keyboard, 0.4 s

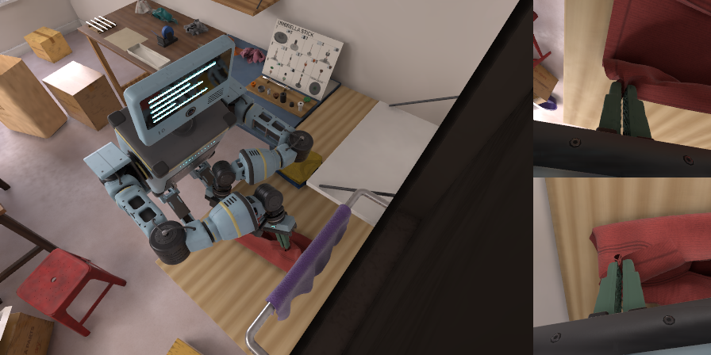R 26 957 403, 24 90 -35, -84 38 40, 4. L -226 1009 542, -22 93 -31, 84 2 -54, 5. Base. Camera 1854, -3 81 58, 100 4 0

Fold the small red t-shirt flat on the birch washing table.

R> d25 f19 w36 k3 q6 j4 z2 L> d12 f11 w18 k3 j2
